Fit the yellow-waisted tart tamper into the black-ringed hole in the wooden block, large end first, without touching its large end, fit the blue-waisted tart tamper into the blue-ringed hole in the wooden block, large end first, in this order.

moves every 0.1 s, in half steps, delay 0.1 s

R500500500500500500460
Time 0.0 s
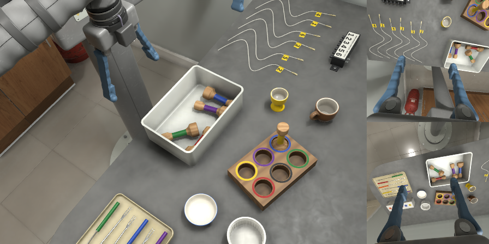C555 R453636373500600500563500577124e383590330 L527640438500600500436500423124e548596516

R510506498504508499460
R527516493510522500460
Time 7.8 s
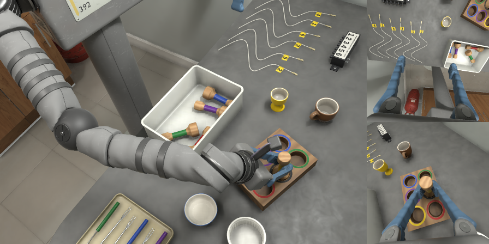C555 R536695341564570533545500411017e417651352 L527640438500600500437500423124e548596516

hold
R500502500
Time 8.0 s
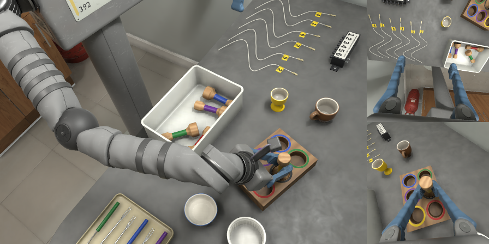C555 R536696341564570533545500411017e417651352 L527640438500600500436500423124e548596516

R500500500500500500537
hold
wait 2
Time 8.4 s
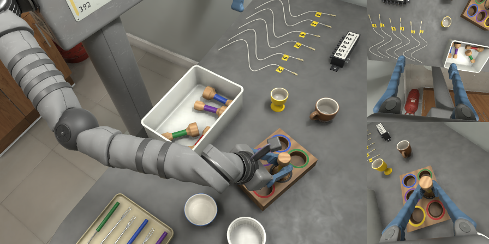C555 R536696341564570532545500411019e417652352 L527640438500600500436500423124e548596516

hold
hold
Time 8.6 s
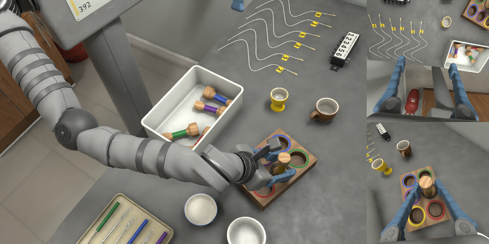C555 R536696341564570532545500411052e417652352 L527640438500600500436500423124e548596516

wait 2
R493480495
R484458491e483494485
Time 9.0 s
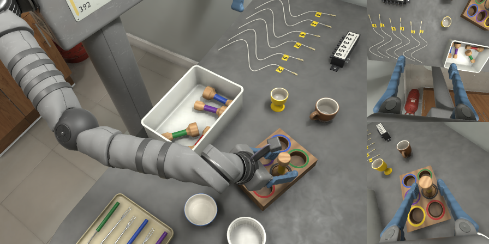C555 R536696341564570532545500411054e417651351 L527640438500600500437500423124e548596516

R471428487500502502500e472486473
R464412491501504504470
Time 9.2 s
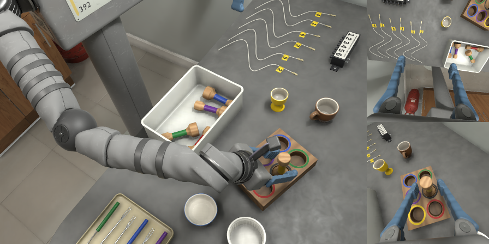C555 R535693340564570532545500411054e416651350 L527640438500600500437500423124e548596516

R462424514505510513500
R461448540507518525500
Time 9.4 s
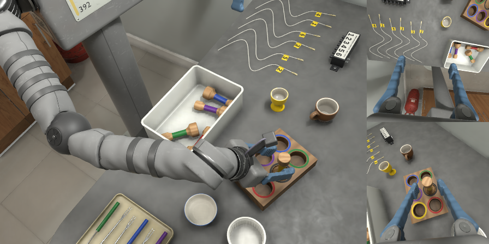C555 R532686339564570532544501410054e413650348 L527640438500600500436500423124e548596516

R461472561511524535500
R461480569512528538500
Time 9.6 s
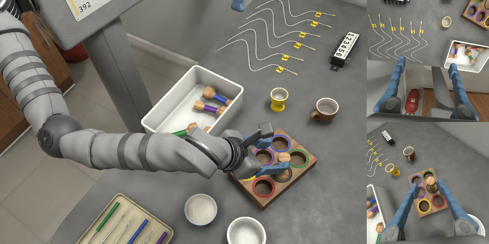C555 R529680342561573530540505408050e410648345 L527640438500600500436500423124e548596516

R461486571512528538500
R462490573512528540500
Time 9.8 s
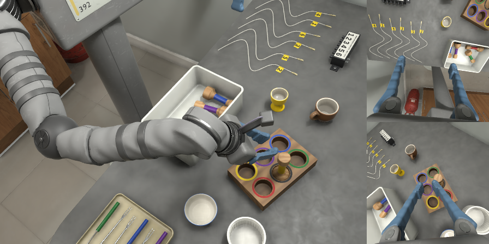C555 R525678347555579528531511406024e409646344 L527640438500600500437500423124e548596516

R462492573512528540500
R462492573512528540500e527476505
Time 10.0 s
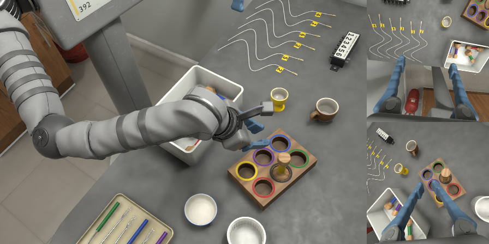C555 R521677355546585526518519404024e411643343 L527640438500600500437500423124e548596516

R462496575510528539500
R462498575510528539500
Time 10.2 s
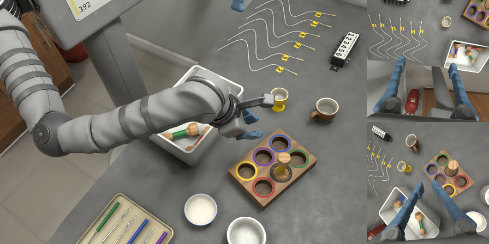C555 R519677360541588525510523403024e412642343 L527640438500600500436500423124e548596516

R462500575510528539500
R462502575512528538500
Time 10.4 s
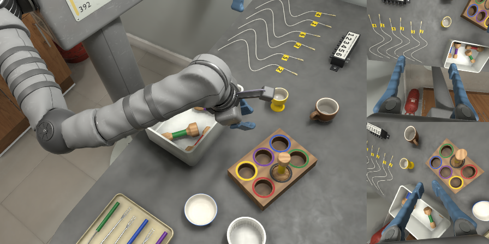C555 R515677366533591525499526404024e414641344 L527640438500600500437500423124e548596516

R460506575512528540500
R460508573512528540500
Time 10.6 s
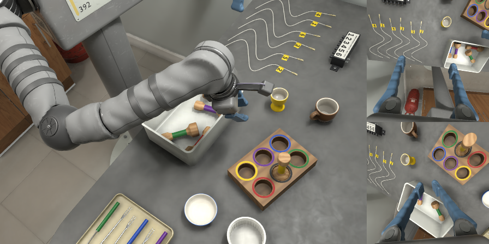C555 R512677373524594525488529405024e417639345 L527640438500600500436500423124e548596516

R462510573512526538500e535498523
R462514573512528538500
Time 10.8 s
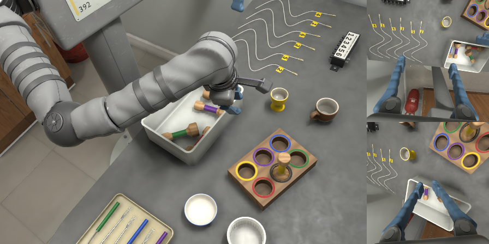C555 R508678381513595527473530408024e421638348 L527640438500600500436500423124e548596516

R462518575512528538500
R462520573510528539500
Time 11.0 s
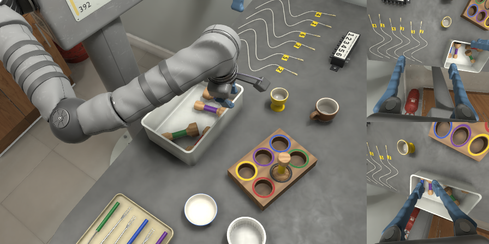C555 R504679387505595530463529412024e423639350 L527640438500600500436500423124e548596516

R465524570509526537500
R468526566509524535500
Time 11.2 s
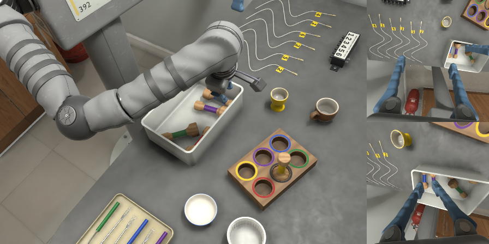C555 R502680392499595532455528415024e424639351 L527640438500600500437500423124e548596516

R479532549507518525500
R488534533
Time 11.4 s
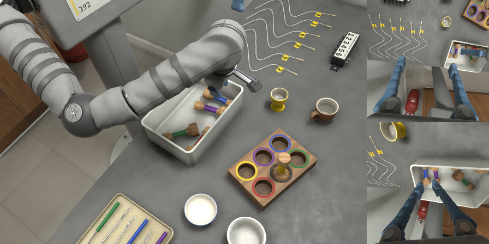C555 R499682397492593535446525420024e426641353 L527640438500600500437500423124e548596516

R497528515503504505500
R499516506
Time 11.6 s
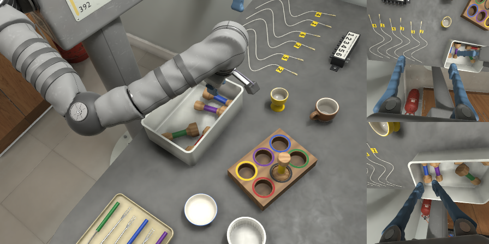C555 R498685401488592536441523423024e427643355 L527640438500600500437500423124e548596516

hold
hold
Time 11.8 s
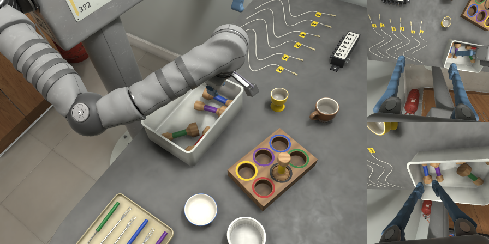C555 R498687402487592537440523423024e427644356 L527640438500600500436500423124e548596516

hold
R503518504
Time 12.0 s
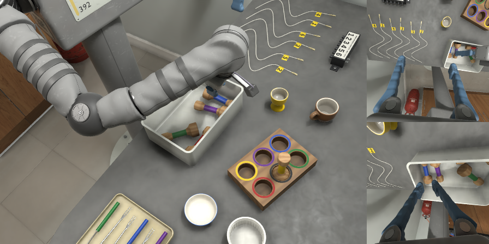C555 R498687402487592537441523423024e427644356 L527640438500600500436500423124e548596516

R504536507
R505560513
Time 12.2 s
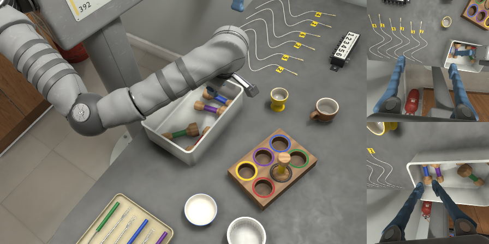C555 R498689402487592537441523423024e427644356 L527640438500600500436500423124e548596516

R506572517
R507574517
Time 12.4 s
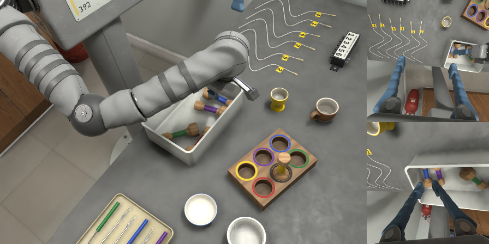C555 R498696404487592537441523423024e427648358 L527640438500600500437500423124e548596516

R505564515
R503548514
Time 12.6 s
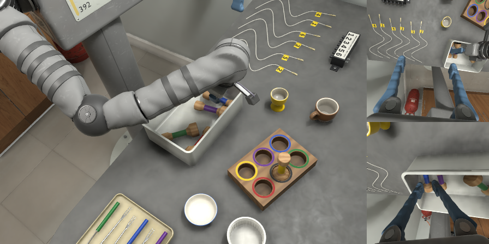C555 R499700405487592537441523423024e427650359 L527640438500600500437500423124e548596516

R500536510
R498528511
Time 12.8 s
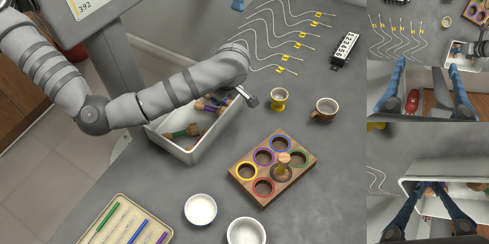C555 R499705406487592537441523423024e427653361 L527640438500600500437500423124e548596516

R498524509
R498522509
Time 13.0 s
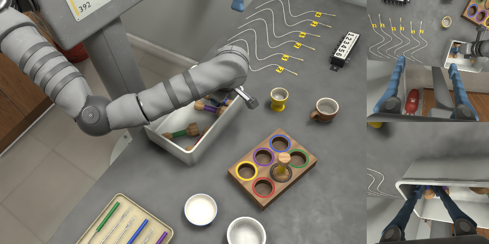C555 R499707407487592537441523423024e427654361 L527640438500600500436500423124e548596516

R498520509
R497516507
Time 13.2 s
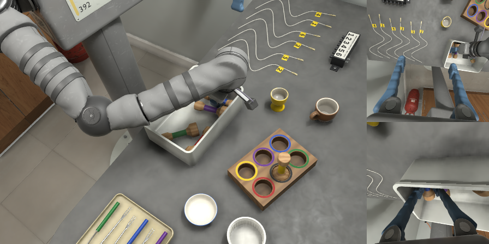C555 R499708407487592537441523423024e427655362 L527640438500600500436500423124e548596516

hold
hold
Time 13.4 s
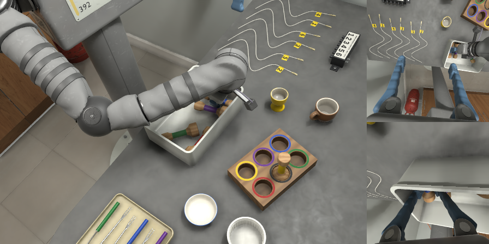C555 R498710408487592537441523423024e426656363 L527640438500600500436500423124e548596516

R500500500500500500476
hold
hold
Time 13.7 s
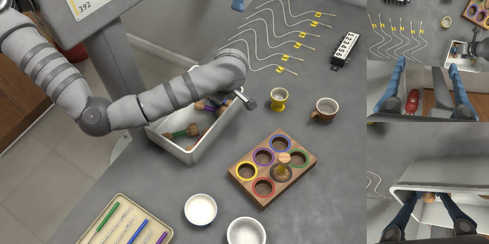C555 R498710408487592537441523423024e426656363 L527640438500600500436500423124e548596516

hold
hold
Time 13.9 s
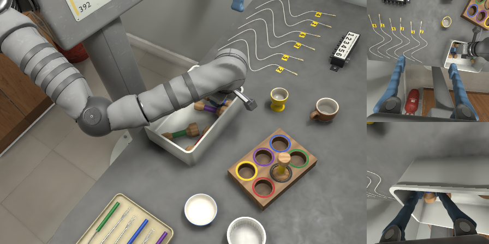C555 R498710408487592537441523423017e426656363 L527640438500600500436500423124e548596516

hold
R502486500
R502472500500500498500
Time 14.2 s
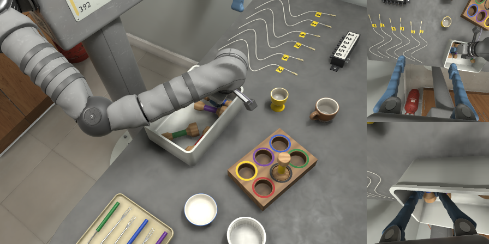C555 R498710408487592537441523423017e426656363 L527640438500600500437500423124e548596516

R499452496499498494500
R495438493498494490500
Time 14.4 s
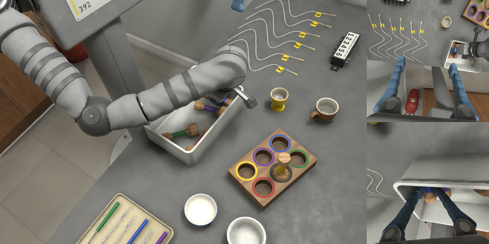C555 R499706408488592537441523423017e426654361 L527640438500600500437500423124e548596516

R492426489498490480500
R491420487496484468500
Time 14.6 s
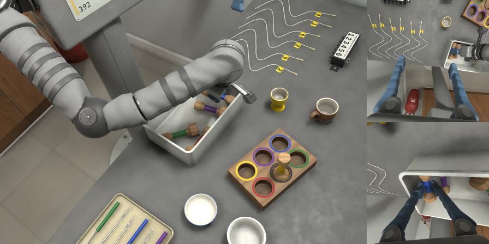C555 R498702407491593536443525422017e426653360 L527640438500600500437500423124e548596516

R491420487496482462500
R493420487496480458500
